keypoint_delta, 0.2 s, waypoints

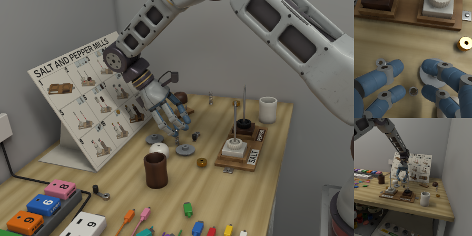R -17 464 900, 56 82 -11, -18 -1 -98, 21, tips 19 -19 147, 18 19 147, -18 19 147, -18 -18 147. Base. Camera 1376, -2 44 90, 100 6 0

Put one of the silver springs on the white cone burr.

R500514500501500504499500496t500500500i500500500m500500500r500500500 B500500500
